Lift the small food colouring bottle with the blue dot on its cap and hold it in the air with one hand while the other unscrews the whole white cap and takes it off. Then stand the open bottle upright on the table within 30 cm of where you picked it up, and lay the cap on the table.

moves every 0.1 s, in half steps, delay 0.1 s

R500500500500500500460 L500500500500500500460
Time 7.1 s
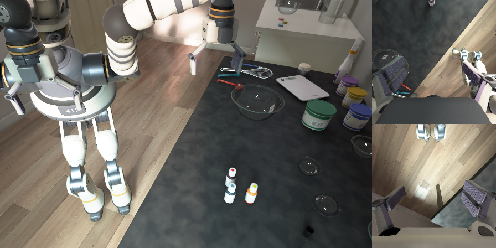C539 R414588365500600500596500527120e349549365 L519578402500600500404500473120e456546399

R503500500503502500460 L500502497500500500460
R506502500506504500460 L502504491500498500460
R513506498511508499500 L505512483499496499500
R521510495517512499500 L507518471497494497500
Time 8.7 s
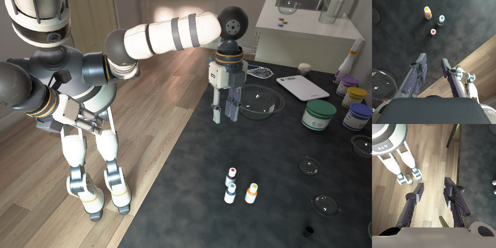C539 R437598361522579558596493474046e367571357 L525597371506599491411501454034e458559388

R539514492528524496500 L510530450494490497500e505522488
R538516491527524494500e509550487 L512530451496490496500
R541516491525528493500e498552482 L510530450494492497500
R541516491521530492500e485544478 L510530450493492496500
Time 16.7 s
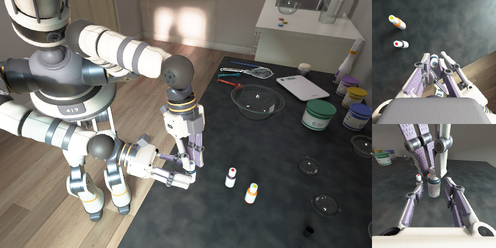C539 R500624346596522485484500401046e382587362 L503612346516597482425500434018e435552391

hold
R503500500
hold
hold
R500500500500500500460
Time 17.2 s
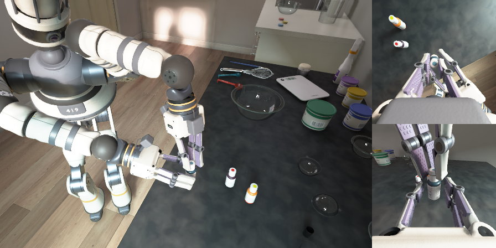C539 R501624346596522484484500401046e383588363 L503612346516597482424500434018e435552391

R500500500500500500460
R500500500500500500460
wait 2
R500500500500500500460
hold
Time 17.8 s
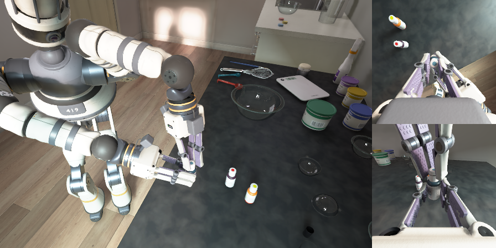C539 R501624346596522484484500401026e383588363 L503612346516597482424500434018e435552391

hold
hold
hold
L500500500500500500518
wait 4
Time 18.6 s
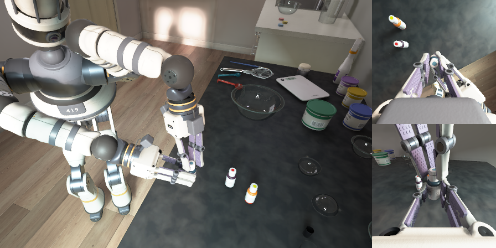C539 R501624346596522484484500401026e383588363 L503612346516597482424500434037e435552391

hold
L500500500501500501500
L500498500506500505500
L501496499513500512500
L503494497521500519500
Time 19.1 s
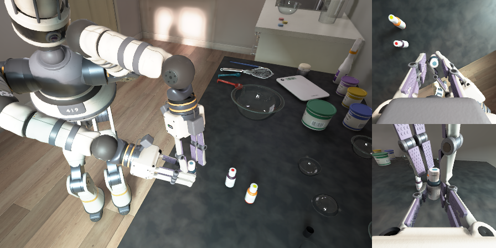C539 R501624346596522484484500401026e383588363 L502612346514598484424500434036e438553390

L504494498522500520500
L504496498519500517500
L503496500512500511500
L501500501506500505500
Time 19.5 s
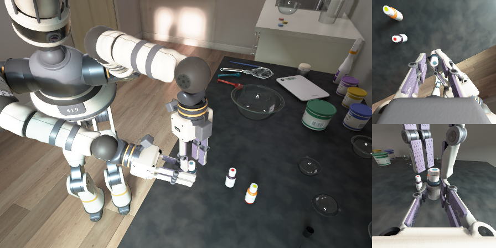C539 R501624346596522484484500401026e383588363 L503610346501600499425500434036e450556388

L500500500
hold
hold
L500500500500528500500
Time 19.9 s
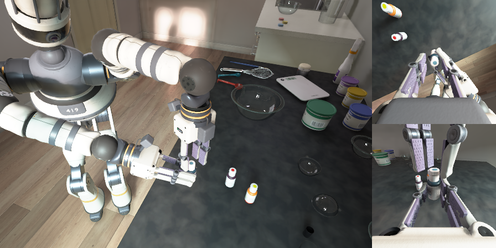C539 R501624346596522484484500401026e383588363 L503610346500600500424500434036e451557388

L500500500500554500500
L500502500500546500500
L500504500
L500508500
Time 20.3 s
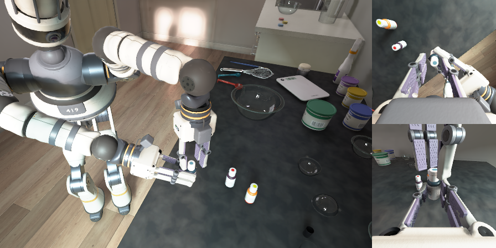C539 R501624346596522484484500401026e383588363 L503611346500600500410500456036e451556389

L499510499
L499510499
L500508500
hold
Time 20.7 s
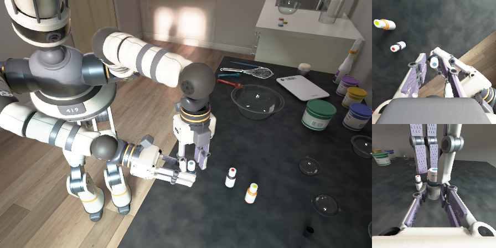C539 R501624346596522484484500401026e383588363 L503613345500600500410500456036e451556388

hold
hold
L500500500500500500464
hold
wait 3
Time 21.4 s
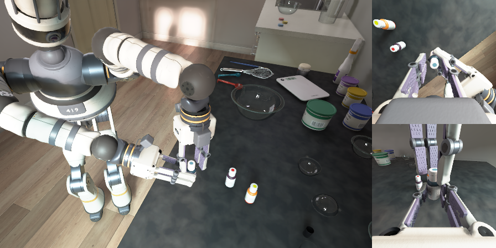C539 R501624346596522484484500401026e383588363 L503613346500600500410500456029e451556388

hold
hold
hold
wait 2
L500500500500476500500
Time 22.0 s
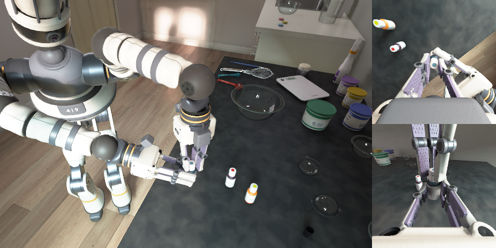C539 R501624346596522484484500401026e383588363 L503613345500600500410500456018e451556388

L500500500500448500500
L500500500500420500500
L500498500500404500500e491518489
L500500500500396500500
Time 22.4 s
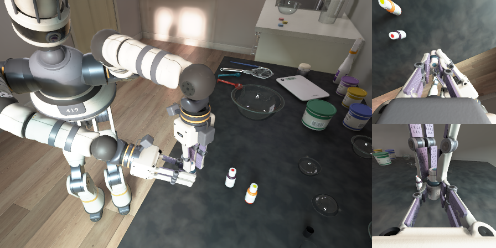C539 R501624346596522485485500401026e383588363 L503613346500600500441500420018e450558387

L500500500500394500500
L500498500500394500500
L500500500500394500500
L500500500500396500500e492516490
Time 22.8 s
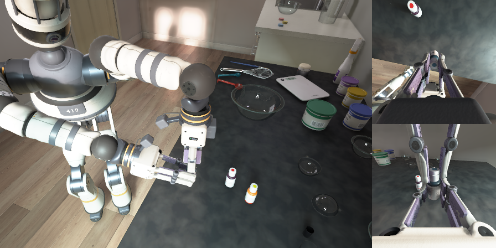C539 R501624346596522484484500401026e383588363 L503613346500600500511500401018e449561385

L500500500499396499500
L501500499499396499500
L500500500500394500500
L501500499500394500500
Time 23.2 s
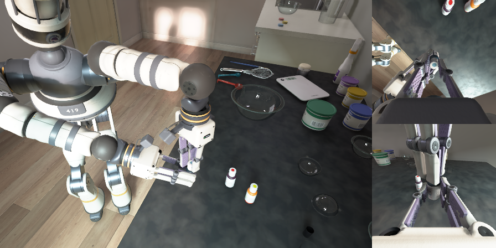C539 R501624346596522484484500401026e383588363 L503613346500600500575501433018e448563384

L501500499499396499500e494514492
R499500501 L501500499500396497500
L500500500500396497500
L501500499499394499500
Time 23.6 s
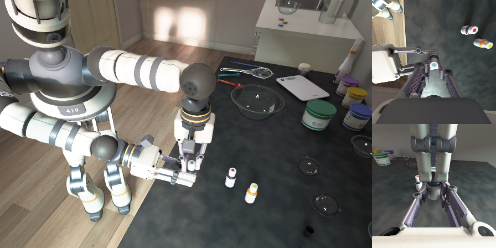C539 R501624346596522484484500401026e383588363 L503613346500600500600500500018e448566382

L501500499499396499500e495514493
L501500499500412500500
L501500499501432499500
L501500499500460497500
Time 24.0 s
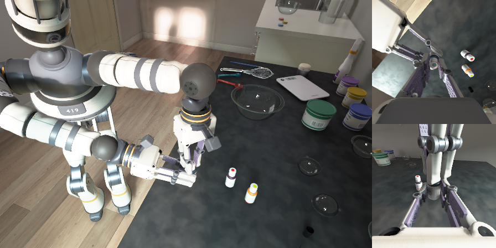C539 R501624346596522484484500401026e383588363 L503612346499600500581501558018e448568381

L501500499500484497500
hold
L503500500
hold
L503500500499500499510
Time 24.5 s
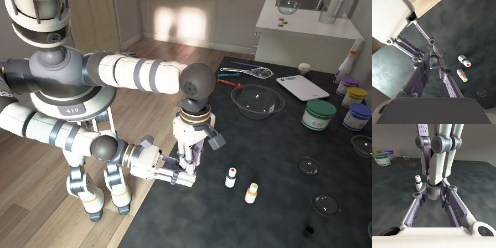C539 R501624346596522484484500401026e383588363 L503612346499600500577500564018e447568381

hold
hold
hold
hold
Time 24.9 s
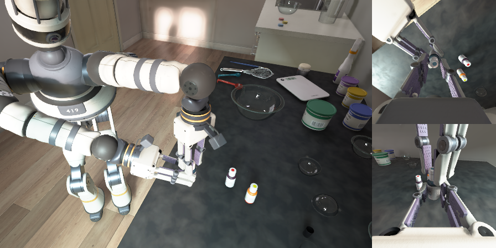C539 R501624346596522484484500401026e383588363 L503612345500600500576500564029e447568381

hold
L500500500500516500500
L500500500500540500500
L500500500500570500500
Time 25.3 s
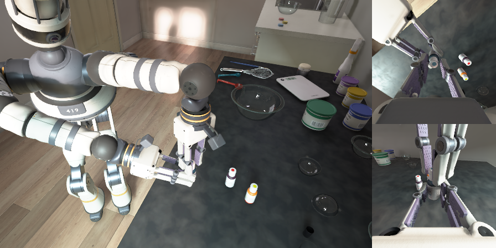C539 R501624346596522484484500401026e383588363 L503612345500600500584500555029e447567381

L500500500500594500500e500494503
L500498500500608500500
L500500500500612500500
L500500500500614500500
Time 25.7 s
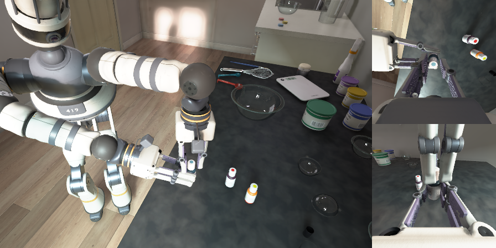C539 R501624346596522484484500401026e383588363 L503612345500600500599500487029e448565382

L500500500500614500500e500492506
L500498500500616500500
L500500500500614500500
L500500500500616500500
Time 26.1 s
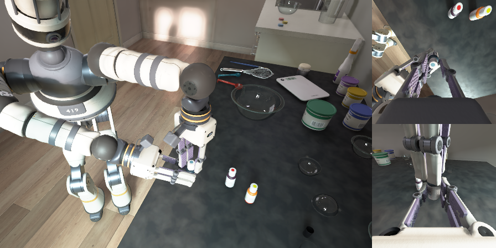C539 R501624346596522484484500401026e383588363 L503612346500600500560500420029e448563384

L500500500500614500500e502490507
L500500500500612500500
L500500500500614500500
L500500500500614500500
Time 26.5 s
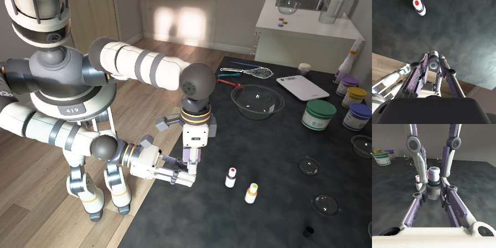C539 R501624346596522484484500401026e383588363 L503612346500600500484500401029e449560386

L499500499500614500500e502488510
L500500500500614500500
L500500500500614500500
L500498500500614500500
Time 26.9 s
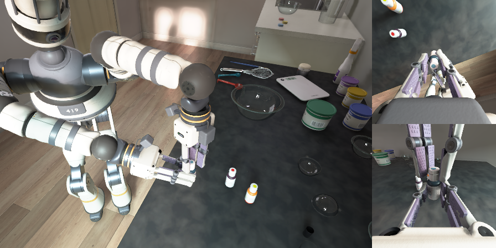C539 R501624346596522484484500401026e383588363 L503613345500600500418500443029e451557388

L499498501500614500500e506486511
L500498500500614500500
L500502500500614500500
L500500500500614500500
